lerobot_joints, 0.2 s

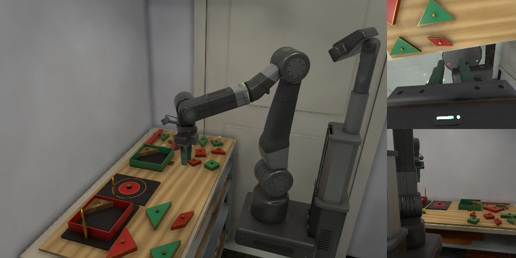R joints -29 6 100 0 75 32, 377 99 273, 0 -1 -100, -6 -100 1, 30. Torso joints 447. Base. Camera 19 1073 896, 29 -85 -43, -95 -32 0
{"j1.pos": -28.8, "j2.pos": 5.8, "j3.pos": 99.6, "j4.pos": -0.2, "j5.pos": 75.0, "j6.pos": 32.4, "grip.pos": 27, "t1.pos": 446.9, "forward.pos": 0.0, "left.pos": 0.0, "turn_left.pos": 0.0}

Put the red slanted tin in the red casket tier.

{"j1.pos": -31.3, "j2.pos": 10.6, "j3.pos": 105.7, "j4.pos": 0.0, "j5.pos": 63.5, "j6.pos": 35.3, "grip.pos": 27, "t1.pos": 446.9, "forward.pos": -0.2, "left.pos": 0.2, "turn_left.pos": 0.0}
